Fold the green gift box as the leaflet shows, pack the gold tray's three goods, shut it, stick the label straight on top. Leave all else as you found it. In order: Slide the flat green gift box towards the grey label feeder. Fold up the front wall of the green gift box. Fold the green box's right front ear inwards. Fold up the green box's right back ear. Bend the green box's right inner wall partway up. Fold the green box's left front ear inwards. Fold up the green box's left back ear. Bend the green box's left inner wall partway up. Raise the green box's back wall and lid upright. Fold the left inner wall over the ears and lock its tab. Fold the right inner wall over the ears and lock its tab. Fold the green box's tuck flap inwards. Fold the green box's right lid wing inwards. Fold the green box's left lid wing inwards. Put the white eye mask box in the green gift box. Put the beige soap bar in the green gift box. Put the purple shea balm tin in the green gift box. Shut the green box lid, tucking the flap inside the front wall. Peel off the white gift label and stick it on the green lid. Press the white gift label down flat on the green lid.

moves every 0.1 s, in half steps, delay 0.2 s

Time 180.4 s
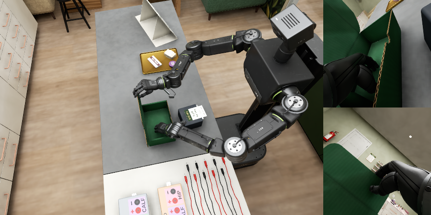C560 R461717396424561476442421482017t513524605i520554606m505553605r492534555l482533550e540725478 L492784377499600501577501437046t513489604i517429605m503431605r489430602l477428592e570719325

R502502498499500504500m500495500
R512504502496500512500m500495500
R522506503495500519500i500501500m500495500
R529508506492500525500t500507498i500497499m500497498
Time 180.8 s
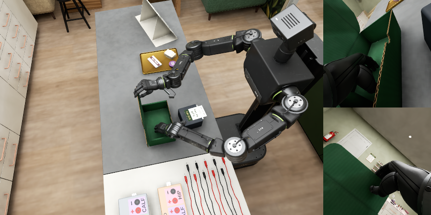C560 R462717396424560476443420482014t513524604i520554605m505547605r492534555l482533550e540725478 L492784377499600501577501437046t513489604i517429605m503431605r489430602l477428592e570719325

R531512507492500527500t502522492i498490497m499491494r500500498l500500498
R531514507490500529500t504534483i497483493m498485489l501500498
R530516504492500527500t505535481i497482493m498483489r500500497
R527520506492500525500t504531483m498482488l501501498
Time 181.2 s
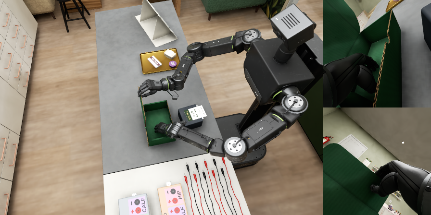C560 R466718397417549473454413485007t513528603i519551604m505545604r492534554l482533549e542730480 L492784377499600501577501437046t513489604i517429605m503431605r489430602l477428592e570719325

R523524506493500521500t504527485m498481488r500500498
R521528505493500519500m498481487r500500498l500500498e521532509
R521532505495500519500t503525486r500500498l500500498e519528507
R517536505495500517500
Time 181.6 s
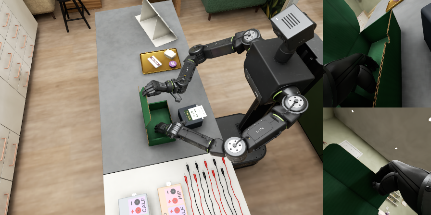C560 R471719398411537472465407489000t514535601i517549603m505545605r492534552l483534547e546737482 L492784376499600501577501437046t512488604i517429605m503431605r489430602l477428592e570719325

R516538502496500514500t502523487m498480486r500500498l500500498
R512540502497500510500
R508542501497500506500t502520488i500485493m498478485r500501498l500501498
R506544501497500504500
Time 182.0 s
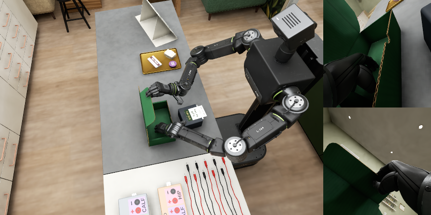C560 R474723399408527471474404491000t514538600i517548603m505545605r492534549l482533545e548741483 L492784376499600501577501437046t512488604i517429605m503431605r489430602l477428592e570719325

R504542501499500504500t501516492i498490495m498483489
R502534498500500502500t500508497i495498499m500495498r500499500l500499501
R500526500t500504499i496502501m500502501r500499501l500499501
Rt500503499i498503501m500502501
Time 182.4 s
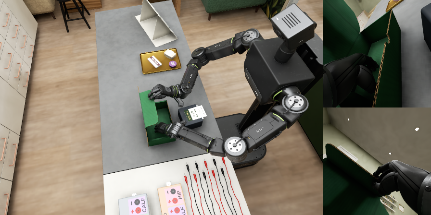C560 R476728399408524470477403493000t514534602i521544602m505543604r492535548l482534543e551744483 L492784377499600501577501437046t512489604i517429605m503431605r489430602l477428592e570719325

R498516500i499501500
R498514500t500501499i499501500m500499500
R498514500t500498499i499502499m500500499
R498512500t500491501i500508500m499508499r500500502l500500501
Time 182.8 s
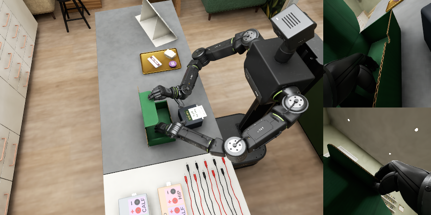C560 R476730399408524470477403493001t513535602i518549604m506549606r492534549l482533544e552746483 L492784377499600501577501437046t512489604i517429605m503431605r489430602l477428592e570719325

R498512500t499493502i501507501m499506499r500500503
R498512500t499490502i502512501m499509499r500500503l500500501
R500512500t499492502i502510501m499506499r499500503l500500501
R500512500t500491501i502511500m500507499r499501503l500501503
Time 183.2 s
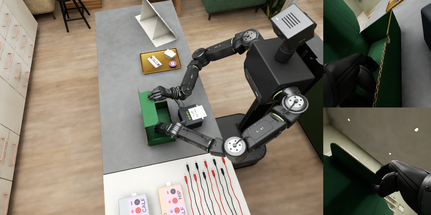C560 R477732399408524470477403493017t513528603i518558605m505557605r492534551l482533545e552746484 L492784377499600501577501437046t512489604i517429605m503431605r489430602l477428592e570719325

R500510500t500493501i501508500l500500503
R498510500t500494501i500504500m500502500r500500502
R500512500500500498500i500498501m500499500
R506514503504500486500i500495500m500497500l500500501
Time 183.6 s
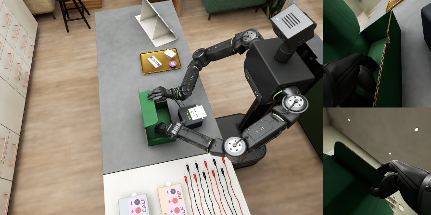C560 R477733399408524470477403493039t512518604i520571605m505569604r491534554l482534548e553747484 L492784377499600501577501437046t512489604i517429605m503431605r489430602l477428592e570719325

R513516506508500475500t500499500m500495500
R515518508511500465500i499494500m500494500e496488524
R511520506512500459500m500493500l501500501
R505522505514500458500i499495500m500493500
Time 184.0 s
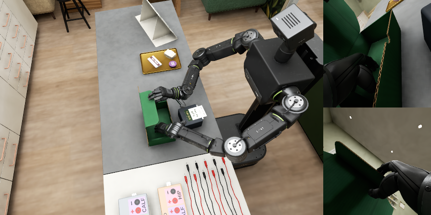C560 R478735400410531471471405491041t512516605i521569605m505569605r492534555l481533549e553747485 L492784377499600501577501437046t512489604i517429605m503431605r489430602l477428592e570719325

R500526502515500456500i499495500m500493500
R494528499514500458500
R490530499512500461500m499493499l500499500
R492524497508500473500i500500499m499492499
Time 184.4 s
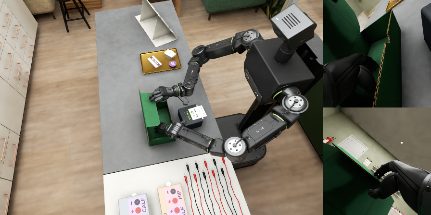C560 R480738401418552474451414484038t512515605i520565606m506566606r492534555l482533550e552744487 L492784377499600501577501437046t512488604i517429605m503431605r489430602l477428592e570719325

Ri500501500
R496510497503500492500i501500500m500493499
Rm500495499
hold
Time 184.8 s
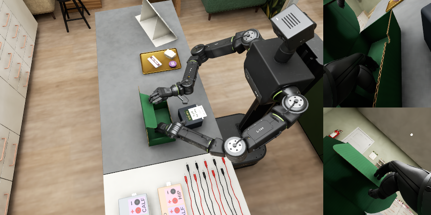C560 R479741401426563476440422481035t512515605i519564605m505562605r492534555l482533550e550742487 L492784377499600501577501437046t512489604i517429605m503431605r489430602l477428592e570719325

Rm500498500
R500500500m500499500
R508482501
R518462503t500498500i500502500m500502500e491482509
R533446507500500498500t500492500i500508500m500509500e490476515
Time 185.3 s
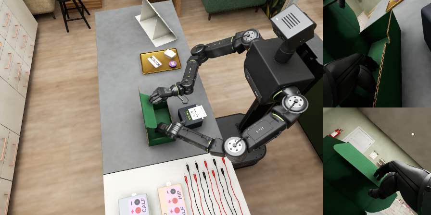C560 R480741401427564477439423480034t512515605i520563605m505561605r492534555l482532550e550741487 L492784377499600501577501437046t512489604i517429605m503431605r489430602l477428592e570719325

R546442515499500496500t500488500i500512500m500515500
R555452535494498489500m500515500
R555470553483492479500m500511500
R534496572466484469500m500502500
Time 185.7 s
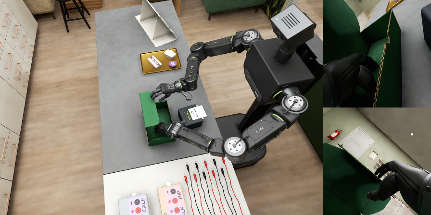C560 R485733402428565476438424481054t512507605i520573605m505573605r492534555l482532550e549739489 L492784377499600501577501437046t513489604i517429605m503431605r489430602l477428592e570719325

R509518584451476460500m500497500
R489532589440470455500e566478623
R478538592434470454500e568472613
R469540586432476453500
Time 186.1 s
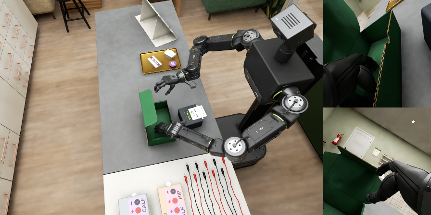C560 R491733413442570458427432488061t512503605i520576605m505577605r492534555l482532550e553737502 L492784377499600501577501437046t513489604i517429605m503431605r489430602l477428592e570719325

R462542577430486455500
R449544559432504457500
R439546545432520457500
R430550532434534458500
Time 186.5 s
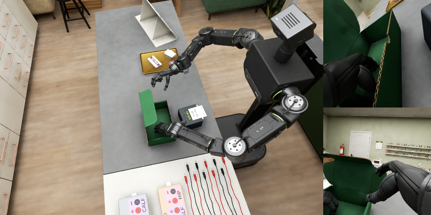C560 R486739425466560428413450500060t512503605i520576605m505576605r492534555l482532550e563734517 L492784377499600501577501437046t512489604i517429605m503431605r489430602l477428592e570719325

R427550527436540456500
R424550521438542456500
R424548511443538459500
R422540492460528472500
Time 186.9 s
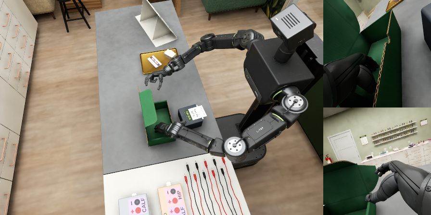C560 R476745431465539415407477528060t512503605i520576605m505576605r492534555l482532550e567743513 L492784377499600501577501437046t512489604i517429605m503431605r489430602l477428592e570719325

R425528473476518484500e465520424
R444516453e462510430
R469508441e471510435
R499504441502504498500
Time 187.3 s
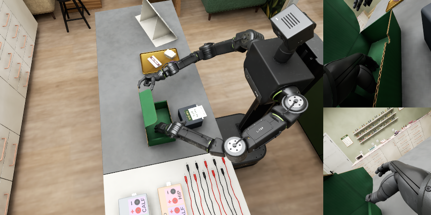C560 R464751430457525413410499544060t512503605i520576605m505576605r492534555l482532550e565751501 L492784377499600501577501437046t512489604i517429605m503431605r489430602l477428592e570719325

R522502451502506500500
R543502468502510500500
R557504482502514500500
R565504484500518500500
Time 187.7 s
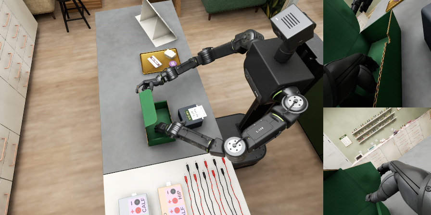C560 R463751422455526414411500546060t512503605i520576605m505576605r492534555l482532550e562753493 L491784377499600501577501437046t512489604i517429605m503431605r489430602l477428592e570719325

R566502478500522500500i499497500
R564502467500524500500e553552445
R559500456500524500500e547546432
R551500447500524500500i500497501e538538425
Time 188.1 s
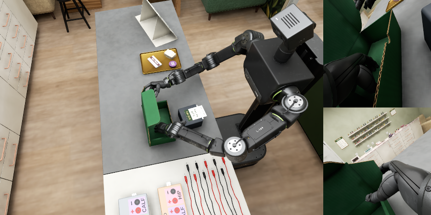C560 R473752420447526419416500555062t512503605i520577605m505578605r492534555l482532550e570762488 L491784377499600501577501437046t512489604i517429605m503432605r489430602l477428592e570719325

R542500440500522500500m500497501e526526425
R531500432500520500500m500496501e506510434
R519498428500514500500i500496500e488498448
R507498426500510502500m500497500e472488455
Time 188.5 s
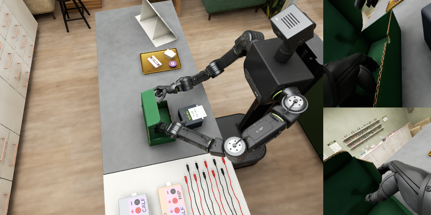C560 R480752412437526427424500565061t512503605i520577605m505577606r492534555l482532550e577768478 L491784377499600501577501437046t512489604i517429605m503431605r489430602l477428592e570719325

R495498426i500496500e462480460
R482498431502504500500i500496500m500500499e455474463
R471500437500504500500i500496500m500501499e456472457
R460500445500504500500e459470451
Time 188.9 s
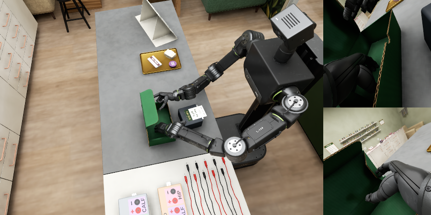C560 R481752401433525430428500570060t512503605i520576605m505574606r492534555l482532550e574767470 L492784377499600501577501437046t512489604i517429605m503431605r489430602l477428592e570719325

R453500452500504500500m500501500
R451498464
R457500477
R470500487i501499501
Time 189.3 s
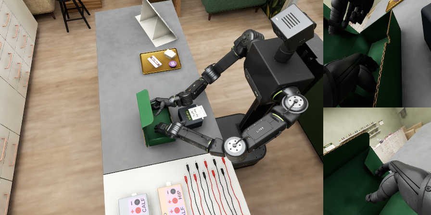C560 R475752393431525432430500571059t512503605i520574605m505575605r492534555l482532550e567763462 L492784377499600501577501437046t512489604i517429605m503431605r489430602l477428592e570719325

Ri501500501
Ri501502500
hold
Ri501503500
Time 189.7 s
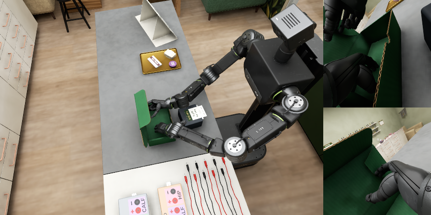C560 R470752391431525432430500572058t512503605i520572606m505575605r492534555l482532550e564760458 L492784377499600501577501437046t512489604i517429605m503431605r489430602l477428592e570719325

hold
Ri500504500
hold
R502500500i500504499
R524500504
R551500508
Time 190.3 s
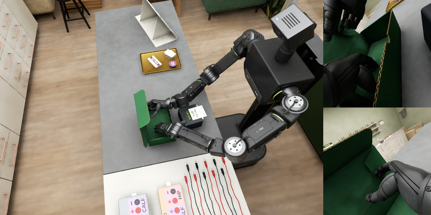C560 R470751391431525432430500572059t512503605i520574606m505575605r492534555l482532550e564760458 L492784377499600501577501437046t513489604i517429605m503431605r489430602l477428592e570719325

R579502514i500502500e540534530
R592502518502498498500t500502500i500497500m500497500e547536539
R584504523512490500500t500504500i500494500m500495500e536528554
R565504524524480500500t500504500i500494500m500495500e518514567
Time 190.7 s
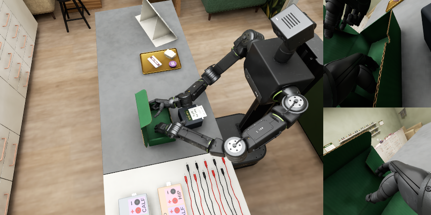C560 R477751392431525432430500572061t512503605i520578605m505575605r492534555l482532550e568763460 L492784377499600501577501437046t513489604i517429605m503431605r489430602l477428592e570719325

R541504522540466502500t500504500i500495500e489492583
R522502517554456502500t500505500i499497500m500498500e464468594
R510500514562448503500t501515499i499492500m500493499r500500498l500501499e445448597
R504500511566444502500t500502500i500498500m500498500r500500501l500501500 L505516497t500501501
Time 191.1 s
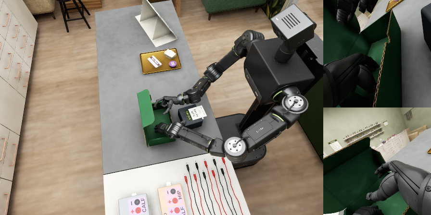C560 R488752395436533430424493565051t512507605i520571605m505570605r492534555l482532550e572766470 L492784377499600501577501437046t513489604i517429605m503431605r489430602l477428592e570719325

R502502512569444500500t500497500i500501500m500502500r500500501l500500501 L507478497t500503501i500501500m500498501r500498500l500499500
R500502512569442500500 L510430498t500506501i500498500m500495501r500496500l500497500
R500500512570442503500 L512384500t500508500i500496500m500494500r500494500l500496499
R504496513568442502500 L517356496502500502500t500506500l500496499e510422463
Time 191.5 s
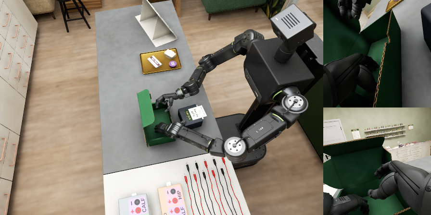C560 R490753397456556430410474536042t513513605i520568605m505567605r492534555l482533550e563757484 L492784376500600500577500437047t512489604i517429605m503430605r489430602l477427592e570719325

R506496515568442502500 L526362478506496511500e533436444
R504498513568444502500 L534380451515492520500e563452420
R500502512568444502500 L542400421523486532500e590474402
R501502508568444502500 L549416402529482539500
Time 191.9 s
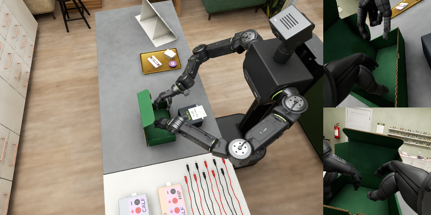C560 R491754399475580445406467495048t512509605i520569605m505570605r492534556l482533550e553743493 L494766375499600501578502437059t512497605i517425605m503425605r489424602l477422591e572709318

R503502509568444502500 L555424393532482543500
R505500509564446502500 L554430395532482543500
R505500507546460501500 L542448423523486532500
L525470457513492518500
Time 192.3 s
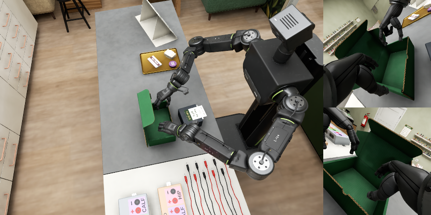C560 R491755401486595473414475456048t512509605i520569605m505570605r492534556l482533550e545730494 L499751362479597513580525446060t512497605i517425605m503424605r489424602l477422591e589706302

R501500504512490500500
hold
hold
R502498500
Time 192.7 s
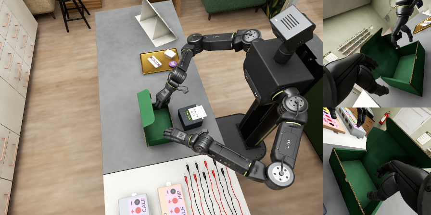C560 R492755403489599491423485438048t512509605i520569605m505570605r492534556l482533550e542724492 L504744353465591521579541454060t512497605i517425605m503424605r489424602l477422591e601706295

hold
hold
R504498503 L504498501
R506498503
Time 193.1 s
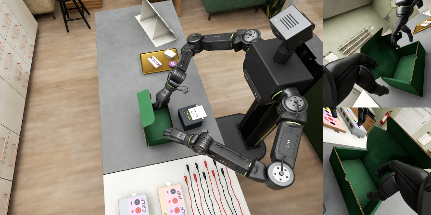C560 R491755403489599492424486437048t512509605i520569605m505570605r492534556l482533550e542723491 L504744353465591521579541454060t512497605i517425605m503424605r489424602l477422591e601706295

L506498501
hold
hold
R502498500
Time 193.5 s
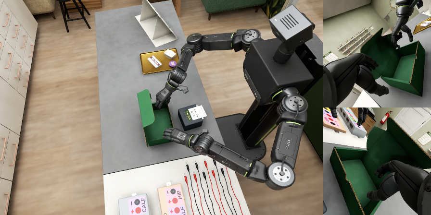C560 R492755403489599491423486437048t512509605i520569605m505570605r492534556l482533550e542723492 L504744353465591521579541454060t512497605i517425605m503424605r489424602l477422591e602706295

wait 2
L502498502i500499500
Lt500503500i501496500m501498500r500505499l500501500
Lt500507500i502491500m501494501r501523493l501514503
Lt500511499i502489499m502489500r502539474l504533495
Lt500510499i501493500m502489500r502535461l506544473
